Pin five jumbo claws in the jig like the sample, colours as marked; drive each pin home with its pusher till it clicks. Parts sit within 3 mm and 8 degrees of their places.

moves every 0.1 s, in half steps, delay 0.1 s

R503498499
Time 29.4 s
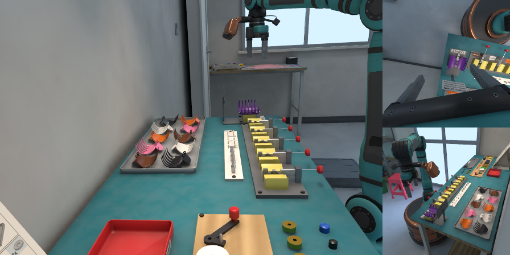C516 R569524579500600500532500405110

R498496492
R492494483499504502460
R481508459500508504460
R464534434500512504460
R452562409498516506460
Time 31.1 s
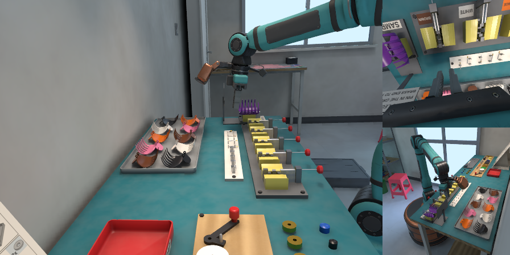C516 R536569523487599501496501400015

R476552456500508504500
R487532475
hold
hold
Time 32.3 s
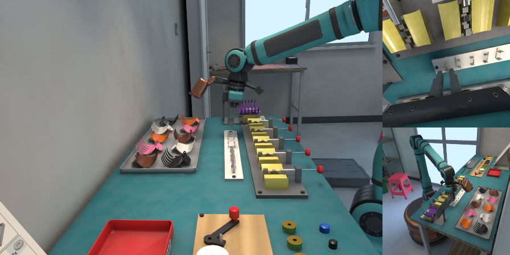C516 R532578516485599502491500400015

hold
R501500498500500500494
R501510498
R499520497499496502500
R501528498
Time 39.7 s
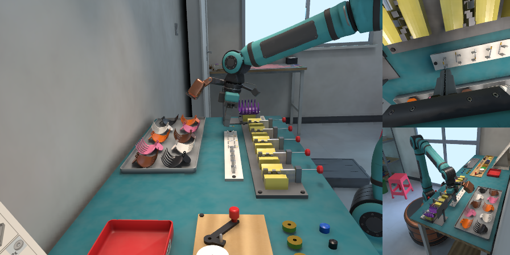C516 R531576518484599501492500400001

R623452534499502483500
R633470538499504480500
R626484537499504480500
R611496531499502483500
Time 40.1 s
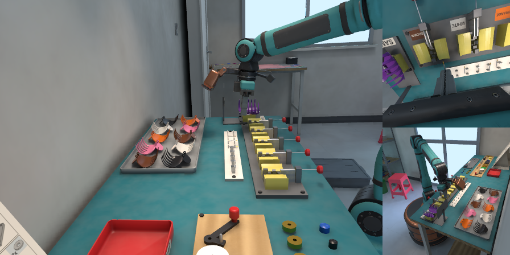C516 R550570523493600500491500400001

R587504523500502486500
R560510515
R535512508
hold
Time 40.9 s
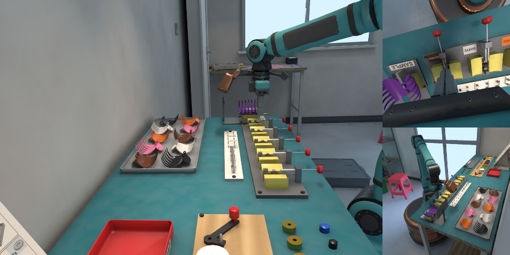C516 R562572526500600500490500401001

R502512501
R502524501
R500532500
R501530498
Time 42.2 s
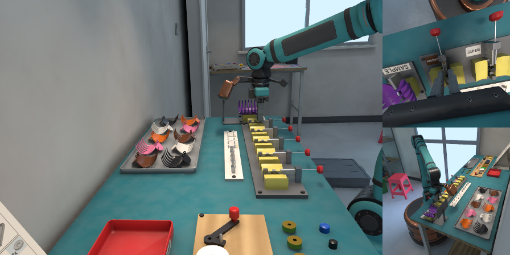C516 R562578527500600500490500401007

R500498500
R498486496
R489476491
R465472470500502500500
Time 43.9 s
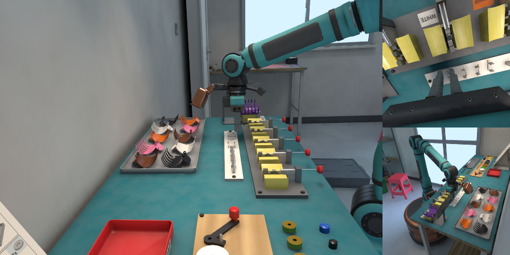C516 R537581508500600500486500401015

R501522498
R501530498
R501530498
R503522499
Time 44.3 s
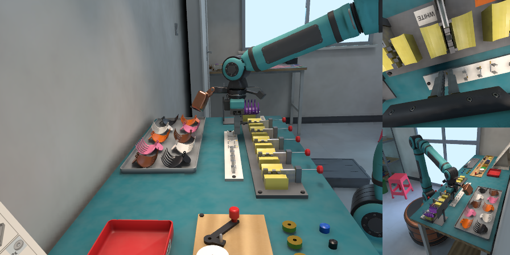C516 R537585508500600500485500401009

R503512499
R503504499
hold
hold
R501500498500500500491
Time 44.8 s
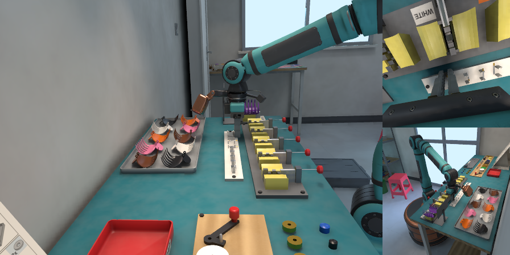C516 R537587508500600500485500401009

hold
hold
hold
R504498500
R510498499
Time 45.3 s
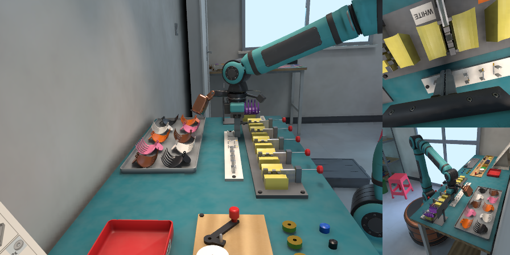C516 R537587508500600500485500401001

R516498498
R519496496
R518496498
hold
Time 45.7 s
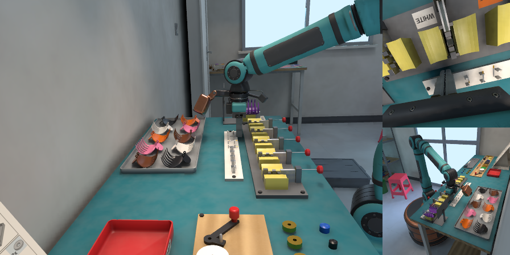C516 R539587507500600500485500401001

hold
hold
hold
R503498499500500500510
R503498499500500500508
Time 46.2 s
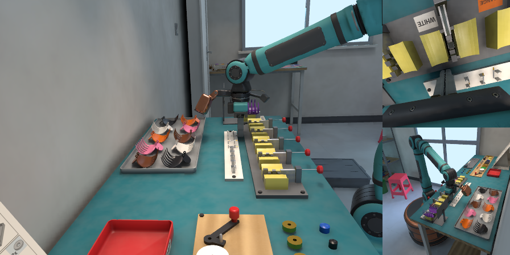C516 R540587508500600500485500401002

hold
hold
R500496500
R498494499
R493494500
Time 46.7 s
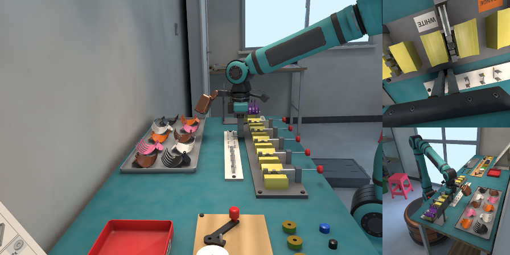C516 R540586508500600500485500401009

R484496502
R482500502
R487504501
hold
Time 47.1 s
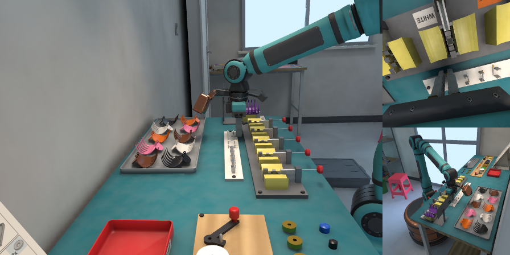C516 R537586508500600500485500401009

hold
hold
R501500498500500500492
hold
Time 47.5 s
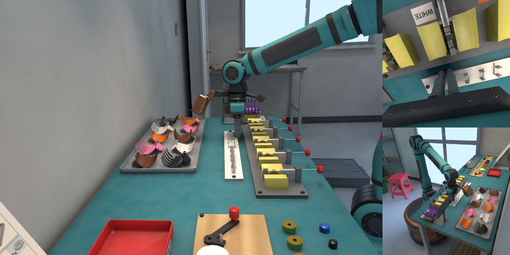C516 R537587508500600500485500401002

hold
hold
R503492499
R503476499
R515450495499498502500
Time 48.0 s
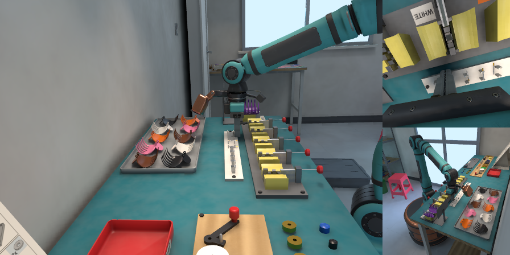C516 R537586508500600500485500401001

R535418490
R567408477500496500500
R603420467500496500500
R622446460500494500500
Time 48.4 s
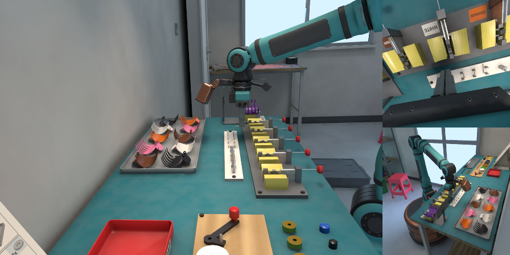C516 R545574505500600500487500401001

R622472460
R598492466500496500500
R570506476
R542512487
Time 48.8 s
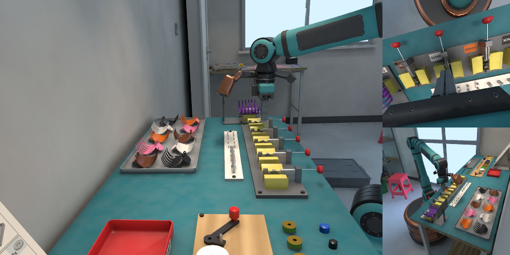C516 R562571499499600500489500401001

hold
hold
hold
hold
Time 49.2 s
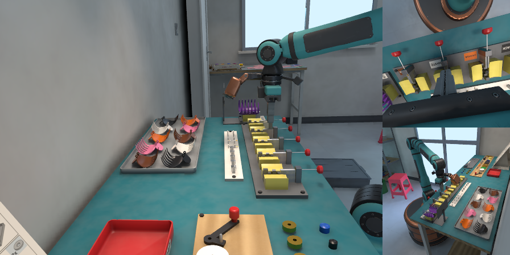C516 R564572499500600500489500401001

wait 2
R502510501500498500500
R502524501
R502532501
R502532501
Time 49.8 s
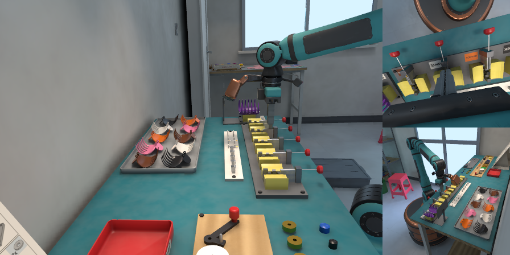C516 R564575499500600500490500400001

R503522499
R503514499
hold
hold
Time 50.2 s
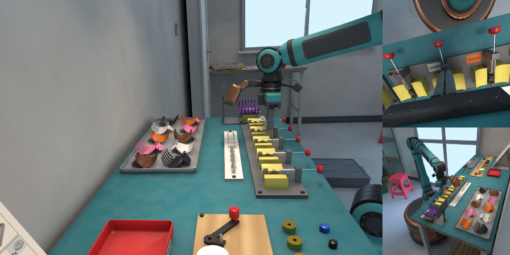C516 R564578499500600500490500400001

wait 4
R502500501
hold
hold
R501500503500500500510
R500500500500500500507
hold
hold
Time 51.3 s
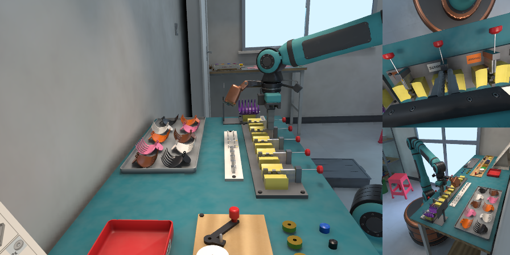C516 R564578499500600500490500400006

R496494500500500500500
R489484498499500497500
R463476490499500494509
R428478479499500487500
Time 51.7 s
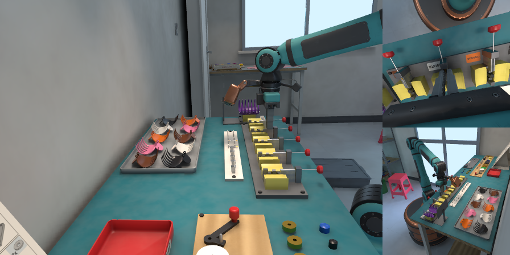C516 R562576498501600500490500401012

R392486468498498482500
R367494462498498477500
R364502460498498477500
R376508463497498479500
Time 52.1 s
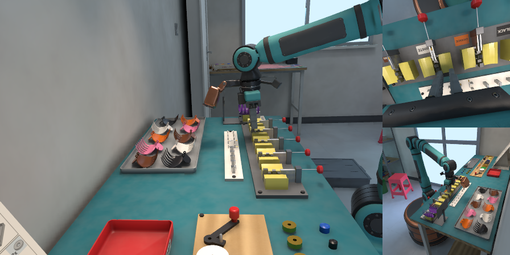C516 R544575493512599499491500400015

R404514471498500484500
R437518480498500489500
R465516487
hold
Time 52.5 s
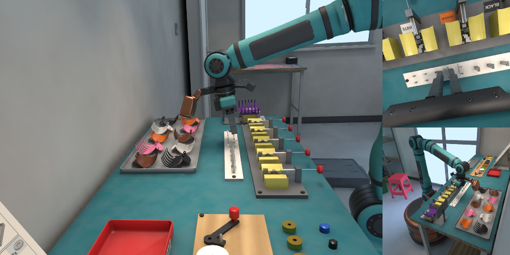C516 R531578489520598498491500400015

hold
hold
hold
R501510498500500500494
R499522497
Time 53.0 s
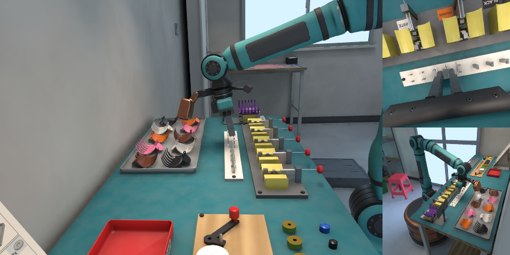C516 R530579489520598498491500400012

R499528497
R501528498
R503520499501502503500
R503512499
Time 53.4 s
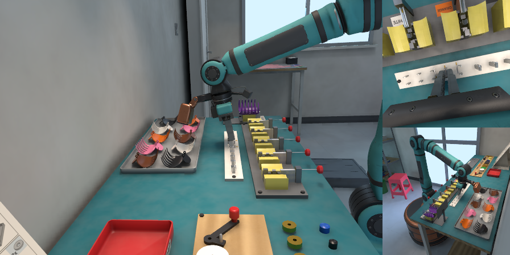C516 R529583489520598498491500400009

hold
R503500499500500500500
hold
hold
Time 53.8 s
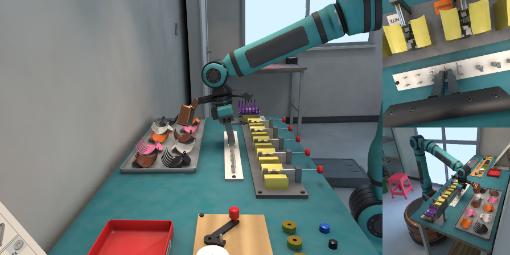C516 R530584489520598498491500400009

hold
hold
hold
R501496498
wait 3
R503498499500500500491
hold
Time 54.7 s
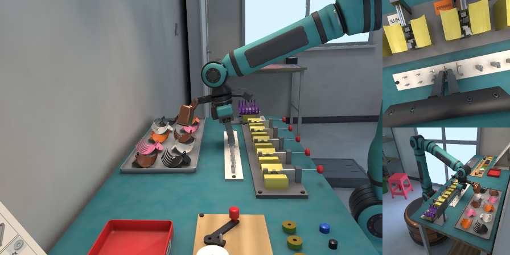C516 R529584489520598498491500400008

hold
hold
R503496499
R504484498
R507470493
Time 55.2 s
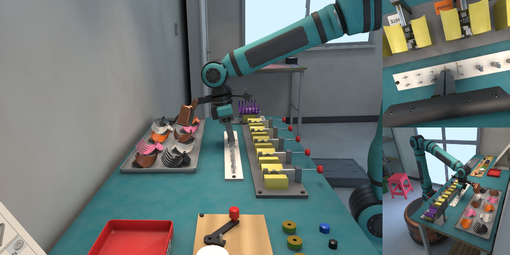C516 R530584489520598498491500400001

R517448473
R531434449
R551432418
R567442393
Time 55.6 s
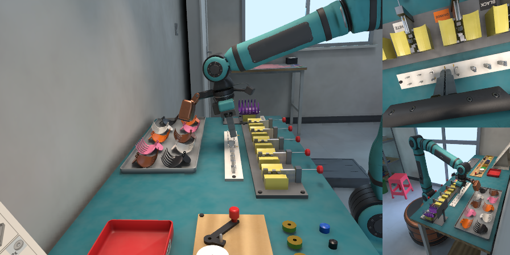C516 R532576484520598498491500400001

R577460378
R581474371
R581484371
R579490375498502499500
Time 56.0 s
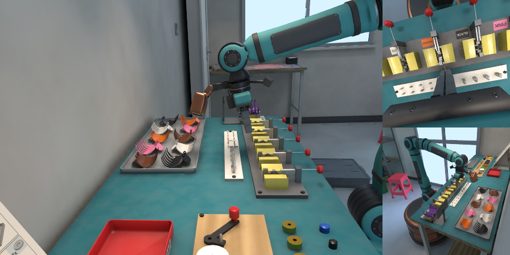C516 R543570465520598499491501400001

R569496390
R558504407
R542510435
R527514458
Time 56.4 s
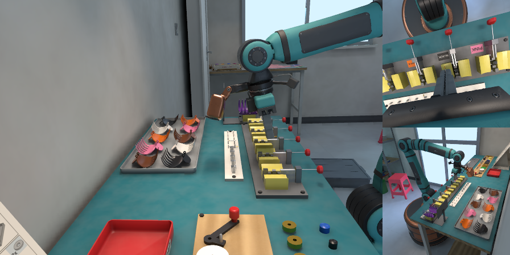C516 R554569448520598499490501400001

R516512479
hold
hold
hold
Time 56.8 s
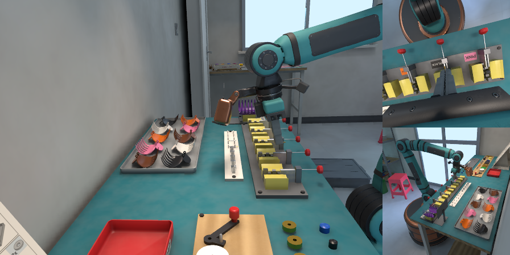C516 R556571444520598498490500400001

hold
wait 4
R499512502
R499524502
R499532502
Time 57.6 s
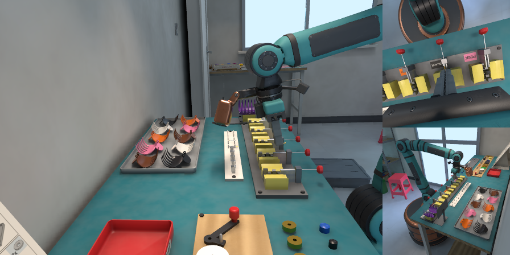C516 R556573444520598498490500401001

R502530501
R502522501
hold
R502506501
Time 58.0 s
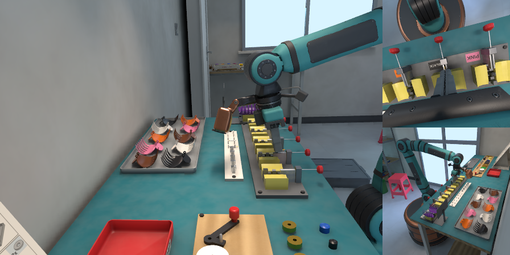C516 R556577444520598498490500401001

hold
hold
hold
R503500499499500502510
R503500499499500502507
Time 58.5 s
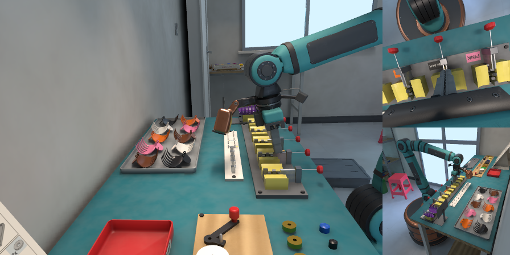C516 R556578444520598498490500401001

hold
R502498501
R501492503
R498480506502500501500
R488470526502500504497
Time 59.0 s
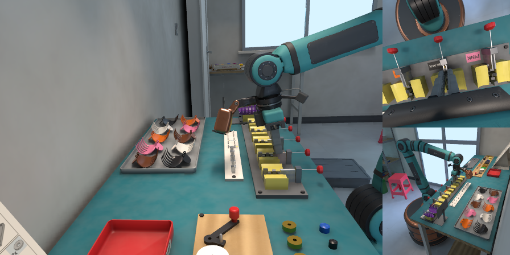C516 R556578444520598498490500401009

R469462556502502508507
R446464594504502517510
R429480621504502519509
R426510626504502519500
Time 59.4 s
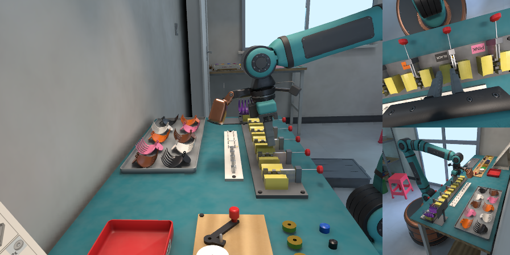C516 R550573455514599497489499401015

R423520629504502519500
R431524622504502519500
R441526605505500518500
R458526580503500514500
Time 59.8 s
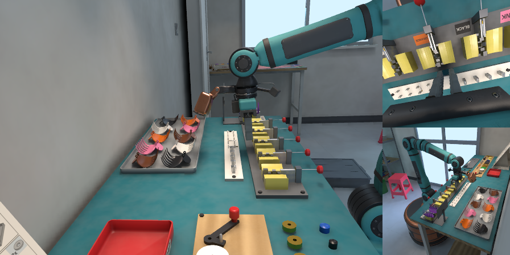C516 R538577474504600499488499401015

R471526553503500509500
R485520531
R493512515502500504500
hold
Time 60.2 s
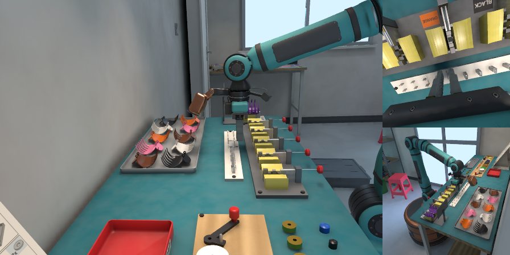C516 R534581481500600500488500401015

hold
hold
R500510500500500500494
R501522498
R501530498
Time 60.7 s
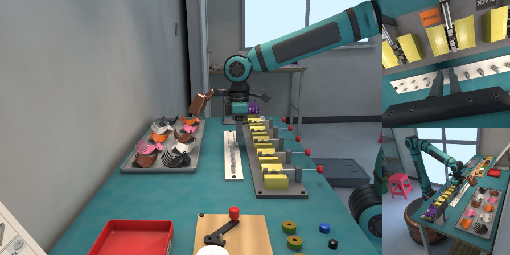C516 R534582481500600500488500401007

R503530499500502500500
R502522501
hold
R503506499
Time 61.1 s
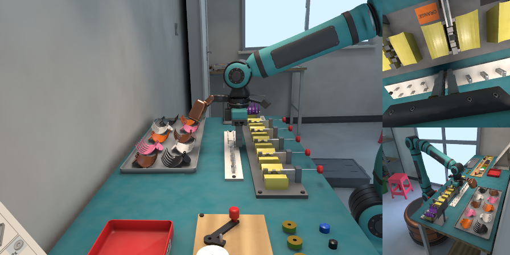C516 R534586481500600500487500401007

hold
hold
R503500499500500500492
hold
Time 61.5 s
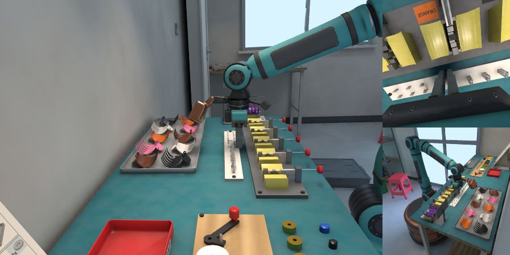C516 R534587481500600500487500401002

hold
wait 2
R506498499
R511498498
R518498498
